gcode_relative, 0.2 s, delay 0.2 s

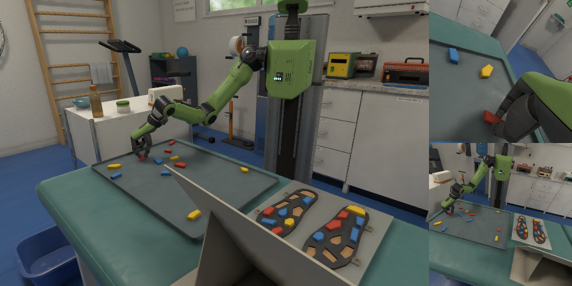R 577 -430 25, 0 -2 -100, 63 -78 2, 2, tips 15 34 124, 16 58 125, 7 44 69, -10 40 61. Base. Camera 1274 323 452, -80 -47 -36, -50 87 -2

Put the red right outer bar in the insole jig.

G91 G1 X11.2 Y39.0 Z7.8 A1.8 B-0.9 C3.9 S0.2
M100 (middle) 0.0 0.1 -1.4
M100 (ring) 0.0 1.0 -1.4
